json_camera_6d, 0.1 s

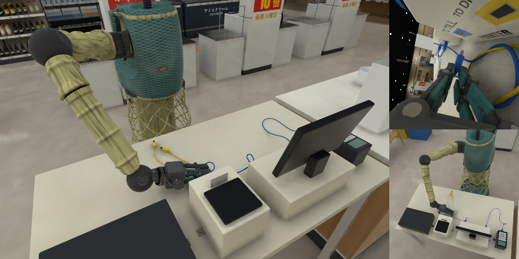R 36 154 825, 92 -2 40, -20 85 49, 11. Base. Camera 1444, -3 -81 -58
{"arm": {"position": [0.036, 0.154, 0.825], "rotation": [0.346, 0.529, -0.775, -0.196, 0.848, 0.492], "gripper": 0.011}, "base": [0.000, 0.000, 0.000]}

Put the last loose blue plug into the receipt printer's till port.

{"arm": {"position": [0.036, 0.155, 0.820], "rotation": [0.345, 0.532, -0.773, -0.156, 0.845, 0.512], "gripper": 0.000}, "base": [0.000, 0.000, 0.000]}
